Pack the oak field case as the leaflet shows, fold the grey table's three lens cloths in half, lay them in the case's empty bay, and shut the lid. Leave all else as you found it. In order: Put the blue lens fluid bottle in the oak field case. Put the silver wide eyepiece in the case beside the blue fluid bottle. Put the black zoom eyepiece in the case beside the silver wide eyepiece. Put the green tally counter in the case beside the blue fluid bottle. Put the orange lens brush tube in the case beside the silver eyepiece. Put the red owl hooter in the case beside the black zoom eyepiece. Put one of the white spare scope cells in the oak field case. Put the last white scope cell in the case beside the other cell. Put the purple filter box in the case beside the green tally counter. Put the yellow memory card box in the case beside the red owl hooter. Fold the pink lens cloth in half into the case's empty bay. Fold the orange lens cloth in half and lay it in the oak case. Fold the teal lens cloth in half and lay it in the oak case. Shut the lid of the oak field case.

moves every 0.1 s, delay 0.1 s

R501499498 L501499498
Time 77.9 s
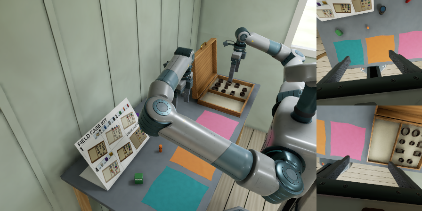C537 R621685572500600500549500587128e699649558 L528669466500600500549500587128e501613386

hold
L502500499501499499500
L505500500501498497500
R500498499 L509501501502496495500e498503498
L513502501503494492500e498502496
L517502502504491489500e497503493
L520501503505489487500e495505491
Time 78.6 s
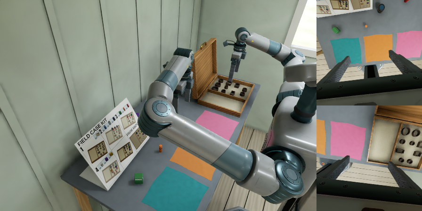C537 R621685572500600500549500587128e699649558 L530669467505600502545496589128e501614385

L524500505505486484500e494507490
L527498506505484481500e494508489
L530496508505481478500e493509487
L532491510505479475500e493510485
L533486511504477472500e492511483
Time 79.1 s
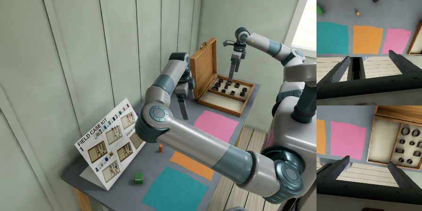C537 R621685572500600500549500587128e699649558 L540669469526596511524482595128e499616380

L532481513503474469500e492512481
L530475515502471466500e491513479
L525469518500468463500e491514477
L520463520499467460500e491515476
L512458522497465457500e492516475
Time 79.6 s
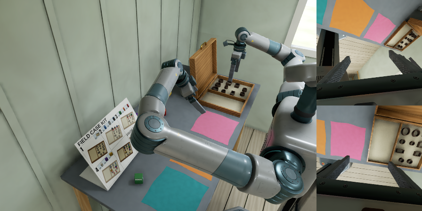C537 R621685572500600500549500587128e699649558 L553662475556577530478479595128e496620372

L502453523495464454500e492517473
L489450524492462451500e493517472
L476450524491461448500e493519471
L461452524489461446500e494519470
L447457522488461443500e495519470
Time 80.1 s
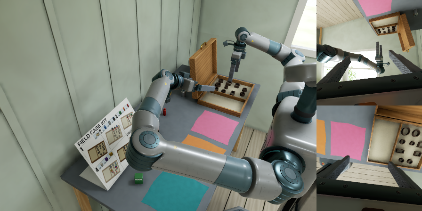C537 R621685572500600500549500587128e699649558 L553643486570538560430518569128e493625361

L433464518487461441500
L420475513487460439500
L409487506487460438500
L401502498487460437500
L396517488487460436500
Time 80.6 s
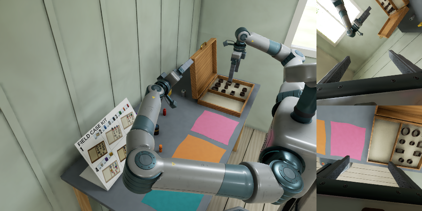C537 R621685572500600500549500587128e699649558 L525630494542503591450584521128e491632347

L395534478487460436500
L398548467488460436500
L404563456489459437500
L413575445489458439500
L424583434489458442500
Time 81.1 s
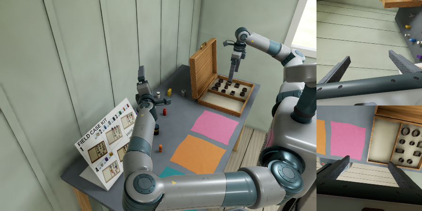C537 R621685572500600500549500587128e699649558 L483644485488507599535594497128e492638333

L431579423491457446500e508512467
L436569412494456451500
R501499498 L443559403496455456500
L454554398496455460500
L466552397496457463500
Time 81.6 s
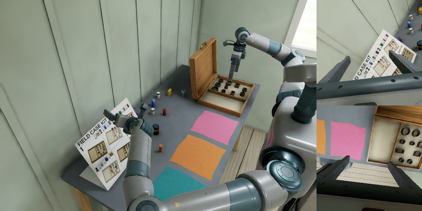C537 R621685572500600500549500587128e699649558 L453674455451542576585544529128e496645318

L479549399496459465500
L490545402496461468500
L501541407495463470500e514510473
L509536412495465473500
L515532419495468475500
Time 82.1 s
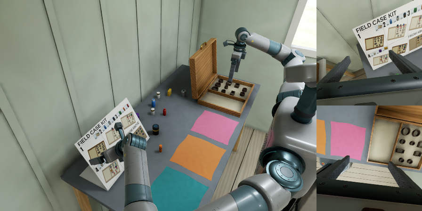C537 R621685572500600500549500587128e699649558 L444695414446573542566507574128e502648303

L519527426495471478500
L522522433494474480500
L523517441494477482500
L523513448495480485500
L521510456495482487500
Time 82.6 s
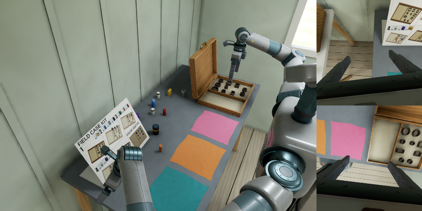C537 R621685572500600500549500587128e699649558 L451707383460590516531497595128e508651293

L519507463496485489500
L516505471496488491500
L513503478497491494500
L510502485498495496500
L506501492499497498500
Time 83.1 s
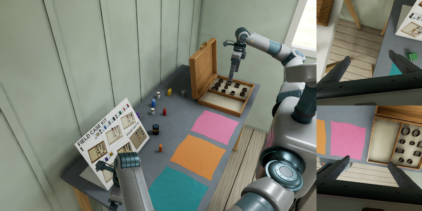C537 R621685572500600500549500587128e699649558 L459710369472596503510499600128e512651289

L503500496
hold
hold
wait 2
L501498499
L501498498
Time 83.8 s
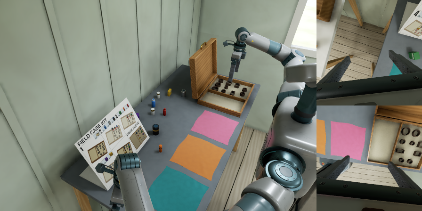C537 R621685572500600500549500587128e699649558 L460711367474597502507500600128e512651288

hold
hold
hold
hold
B501496498
B503489495
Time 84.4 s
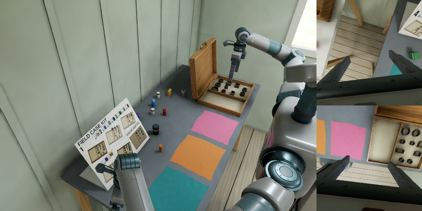C537 R621685572500600500549500587128e699649558 L460710367474597502507500600128e513651288

B505480491
B507473488
B509466485
B511459482
B512452479
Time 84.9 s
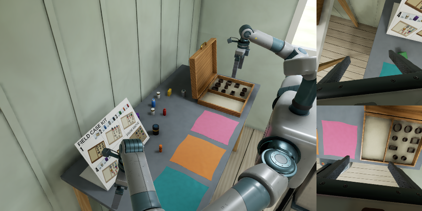C537 R632685585500600500552500585128e707649567 L462710387474597503511500599128e512651303

B513447476
B514442474
B516438472
B516434470
B517431469
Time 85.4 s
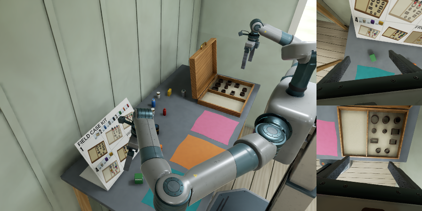C537 R658685615500600500560500580128e730649588 L470710433474597505521500598128e512651343

B517429468
L502498500500500500500 B518428468
B517427467
L501499499 B517428468
B517430468
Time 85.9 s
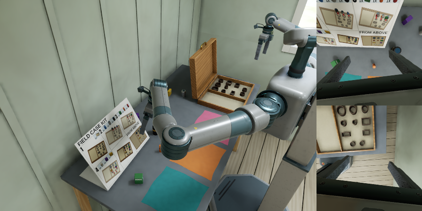C537 R694685648500600500569500572128e763649613 L487710490475597508532500595128e518651395

B517432469
B516435471
B515439473
B514444475
B513449477
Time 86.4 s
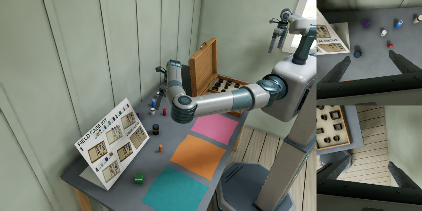C537 R731685675500600500576500565128e796649633 L508710539476597511542500591128e529651443

B511455480
B509462482
B508469486
B507477489
B504484493
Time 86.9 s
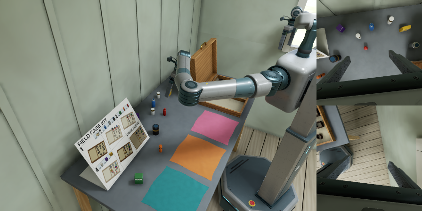C537 R755685689500600500580500559128e818649643 L524710568477597512548500588128e538651472

B502492496
hold
hold
hold
hold
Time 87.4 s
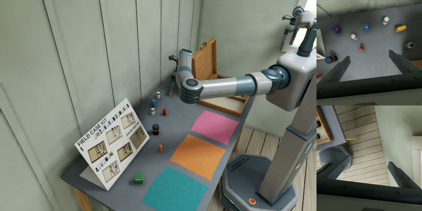C537 R758685690500600500581500559128e823649645 L525710571477597513548500587128e540651478

hold
hold
hold
hold
L497501500500500500497
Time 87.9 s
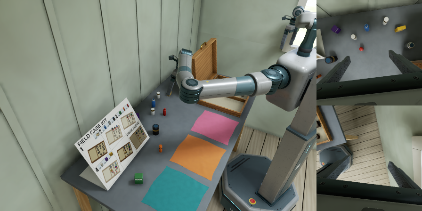C537 R758685691500600500581500559128e823649645 L526710572477597513549500587128e540651478

L494503502500500500488
L489507506
L484510508500500500476
L478514512
L472518515500500500460
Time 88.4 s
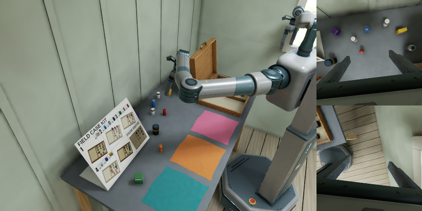C537 R758685691500600500581500559128e823649645 L522713574478597512549500587119e540652480

L466522518501500500481
L461525520501500501482
L459526521
L460526521500500501490
L464526519e496507531
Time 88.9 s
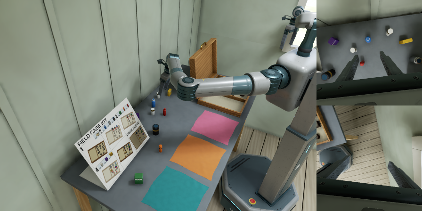C537 R758685690500600500581500559128e823649645 L507723582478597513549500587060e538655489

L469526516500500501496
L476525513
L482524509
L488522506
L492519503
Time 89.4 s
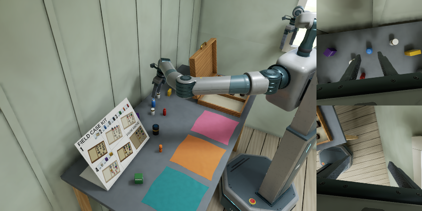C537 R758685691500600500581500559128e823649645 L496733588478597512548500587056e537658499

L495514502
L497509500
hold
L500501499
hold
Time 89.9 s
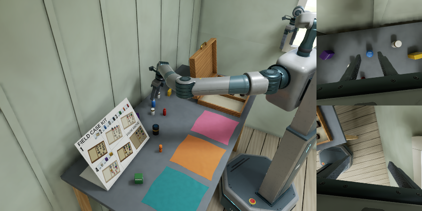C537 R758685690500600500581500559128e823649645 L494739589477597512549500587056e537661501

hold
L500501500
L500503500501499500497
L500507500
L500510500
L499514500500500500500
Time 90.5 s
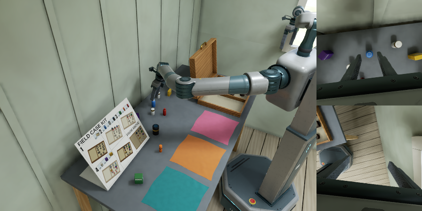C537 R758685691500600500581500559128e823649645 L494740590477596513548500588053e537662501

L499517500
L499519500
L499518501500500500497
L499516500
L499513500
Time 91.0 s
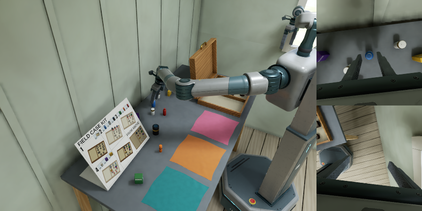C537 R758685691500600500581500559128e823649645 L493748590477597512548500588050e537665503

L500509500
L500506500
hold
hold
hold
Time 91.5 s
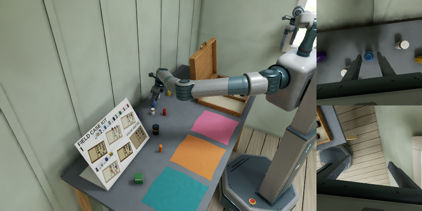C537 R758685690500600500581500559128e823649645 L493751590477597512548500588050e537667504

L500499499500500500496
hold
L500499499500500500496
hold
L501499499501500500496
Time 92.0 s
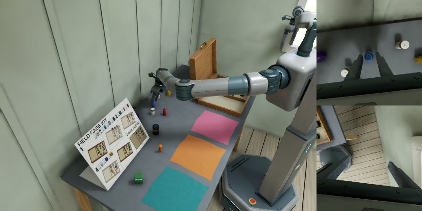C537 R758685690500600500581500559128e823649645 L493751590477597512548500588042e537667504

hold
L501499499500500500496
L500499499500500500500
L500499499500500500496
hold
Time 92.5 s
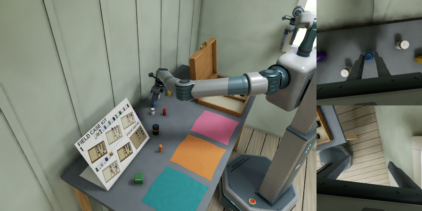C537 R758685690500600500581500559128e823649645 L493751590477597513548500588030e537667504

L500499499500500500496
hold
L500499499500500500496
hold
L501500499500500500496
hold
L501500499500500500505
hold
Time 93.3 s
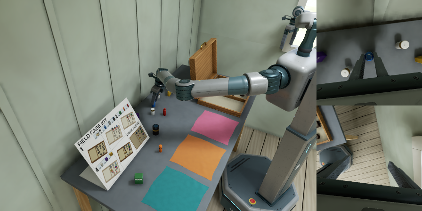C537 R758685690500600500581500559128e823649645 L493751590477597513548500588028e537667504

hold
R500497499 L501497499e500495502
R500491499e499490501 L501492499e500489503
R500483499e499481501 L500483499e500481503
R501473499e499473501 L500473499e500475503
R501467498e498468501 L500465499e500470502
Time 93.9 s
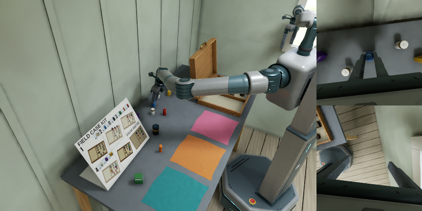C537 R758683691500600500581500559128e823647645 L493749590477597513548500588027e537664504

R501465498e498467502 L500464499e500470502
R500466499e498467502 L500465499e500470502
R500468499e498468502 L500469499e500471502
R500470499e499469501 L501470499e500472502
R501474499e500471500 L501474499e500473503
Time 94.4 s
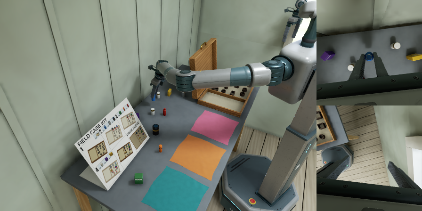C537 R758669691500600500581500559128e822634645 L493735590477597513548500588027e537651504

R501481499e500476500 L501481499e500478504
hold
hold
hold
hold
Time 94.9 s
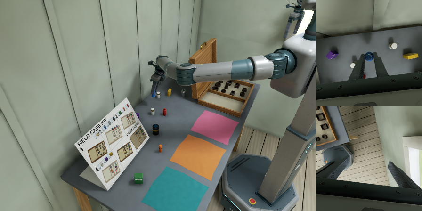C537 R758662691500600500581500559128e823627645 L493729590477597513548500588027e537643504

hold
hold
hold
Le499492505
Le498485508
Le498480509
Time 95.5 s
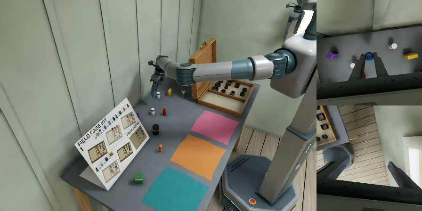C537 R758662691500600500581500559128e823627645 L493729590477597513548500588027e537643504

Le499478508
Le499479510
R500499498 L501499499e499479511
Re499498502 Le500479512
Le501479512
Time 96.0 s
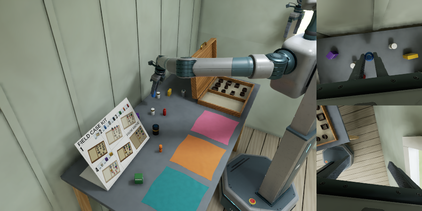C537 R758662691500600500581500559128e823627645 L493729590477597513548500588027e537634507

Le501479513
hold
hold
L500499498
hold
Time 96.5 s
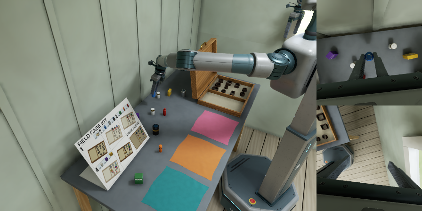C537 R758662691500600500581500559128e823627645 L493729590477597513548500588027e537627510

hold
L505499498
L510499496500501500500e500503493
L519499494500502500500e500505486
L526499492500502500500
L535498490500503500500
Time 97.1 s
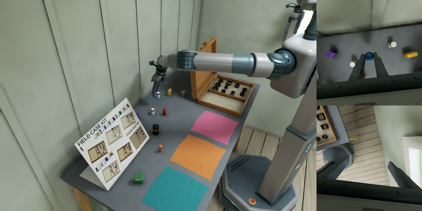C537 R758662691500600500581500559128e823627645 L495729590477597513548500587027e537627508

L543498488500504500500
L552498486500505500500
L558499484500505499500
L561499483500505499500
L562499482500506499500e501507478
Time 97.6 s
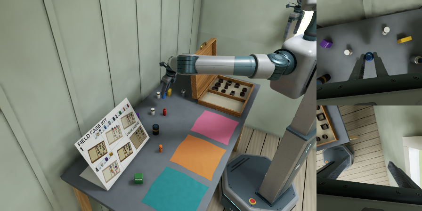C537 R758662690500600500581500559128e822627645 L513728585477596514553500585027e537627498

L562499482500506499500
L562499483500506499500
L562500482500505500500
L563499484500506500500
L563499485500506500500
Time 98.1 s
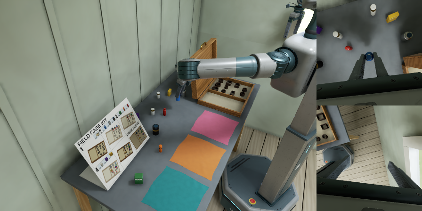C537 R758662690500600500581500559128e823626645 L539728578479596516560500580027e538629490

L564499488500506499500e498503509
L564499495500506499500e497503522
L564499502500506499500e496503535
L562499512500506499500e497503549
L560499520500506500500e497503562
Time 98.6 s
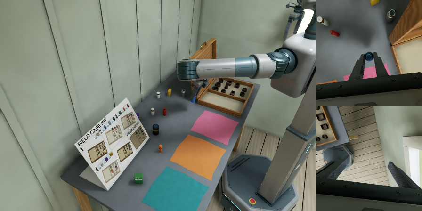C537 R758662690500600500581500559128e823626645 L565728574480596518566500575027e537631495

L556499529500506500500
L551499536500506500500
L545499544500505499500
L541499548500505499500e514501574
L537499551500505499500
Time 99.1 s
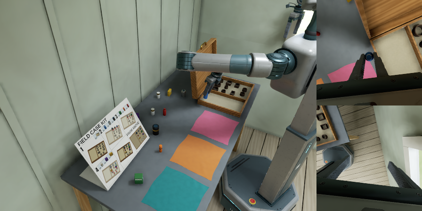C537 R758662691500600500581500559128e822627645 L586728585481596519572500570027e538633523

L535499553501505500500
L534499554501505500500
L534499554501504500500e526500561
L533498554501504500500
L533498554501504500500
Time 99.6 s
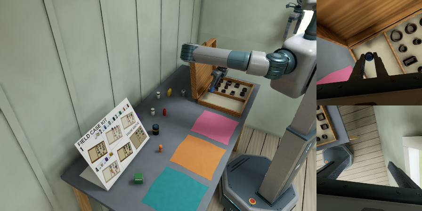C537 R758662691500600500581500559128e823627645 L602728609483597520577500564027e547634551

L533498554501504500500
L533499554501505499500
L533499553500505499500e534502545
L533499554501505500500e536500544
L533498554501504500500
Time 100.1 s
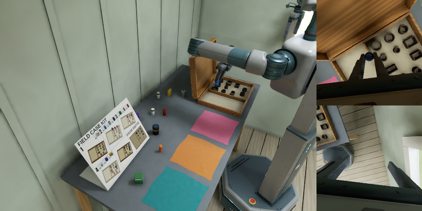C537 R758662691500600500581500559128e822627645 L616728631485597521580500559027e560635572

L534499554501504500500
L532498553501504500500
L531500551501504500500
L526503548501504500500e540508531
L521507545
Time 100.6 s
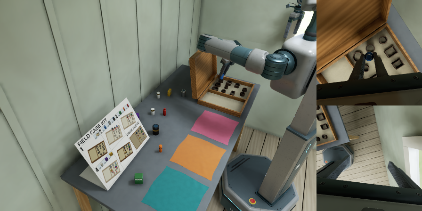C537 R758662691500600500581500559128e822627645 L630728654486597521584500555027e576636588

L514511539501502500500
L509515532
L504515525
L500513519
L498510513501501500500
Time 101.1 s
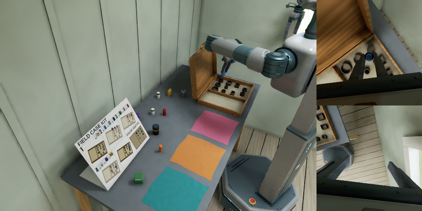C537 R758663691500600500581500559128e823626645 L636733670486597522585500552027e589641597

L498506508
L500503503
L500501500501500500500
hold
hold
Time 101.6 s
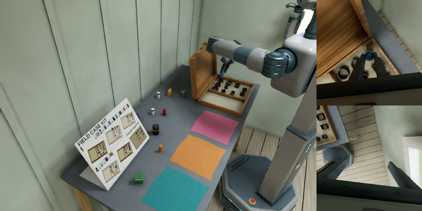C537 R758662691500600500581500559128e823626645 L636736674487597522586500552027e592644598

hold
L499498499
hold
L499499499
L500501499
L499504498
L499507498
L499510498
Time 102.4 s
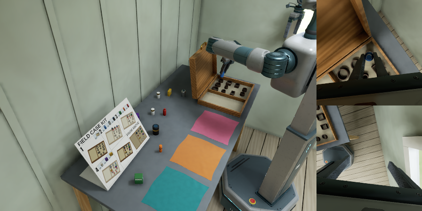C537 R758662691500600500581500559128e823626645 L636737674487596523586500552027e592645598

L499512498
L499513498
L499513498e504507502
L499513499
L499513499
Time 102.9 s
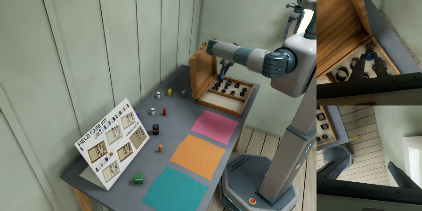C537 R758662691500600500581500559128e823626645 L635742674487597523586500552027e592648598

L500512499
L500512498
L500509498500500500500
L499507498
L500504499
